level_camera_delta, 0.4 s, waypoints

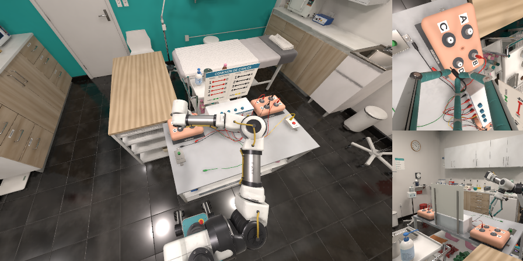R -44 782 580, 15 92 35, 55 -37 75, 17, tips 0 -26 200, 7 6 200, -8 5 201. Base. Camera 973, 0 84 55, 100 0 0

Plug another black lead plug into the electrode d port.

R489519540523488475484t500500500i491498497m509499497 B500500500
